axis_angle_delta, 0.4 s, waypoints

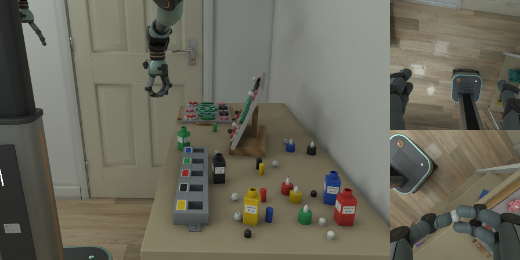R 255 -425 101, 2 1 -100, 74 -67 1, 3, tips 0 -12 130, 12 10 130, -12 5 129. L 578 188 287, 0 0 -100, 0 -100 0, 126, tips 0 75 145, 12 -74 147, -12 -74 147. Base. Camera -1051 -512 420, 94 -4 -33, -4 -100 0

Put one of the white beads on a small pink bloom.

right position: 5.6 -7.9 -2.8; rotation: 0.01 -0.11 0.99 30.9; gripper: 0.0; thumb: 0.0 0.2 -0.1; index: 0.0 -0.5 -0.3; middle: 0.0 0.0 0.0
left position: 0.0 -0.1 0.0
base: 0.0 0.0 0.0
